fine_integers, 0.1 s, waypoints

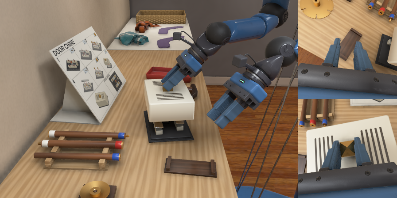R 490 7 158, 70 6 -71, 8 -100 0, 31. L 377 248 158, 68 20 -71, 28 -96 0, 32. Base. Camera 545 879 509, 1 -91 -42, -100 0 -1
48971,663,15751,-28756,-1204,-11819,3144,37658,24764,15816,-27791,-4023,-11478,3159,0,0,0

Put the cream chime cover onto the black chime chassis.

48971,663,11751,-28751,-1200,-11837,0,37650,24810,15830,-27791,-4023,-11480,3159,37,-21,-3
